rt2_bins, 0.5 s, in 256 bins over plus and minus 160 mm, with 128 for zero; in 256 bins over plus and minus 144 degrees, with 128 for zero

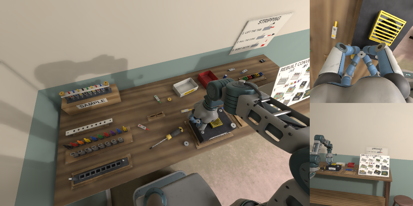R 263 396 104, 0 0 -100, -46 -89 0, 18, tips 0 -18 156, 19 0 156, 0 18 157, -17 0 157. Base. Head 70 58. Camera -37 228 696, 18 50 -85, 94 -34 0

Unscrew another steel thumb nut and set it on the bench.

0 128 128 128 128 128 131 250 128 119 134 140 128 139 129 140 139 116 128 139 128 128 128 128 128
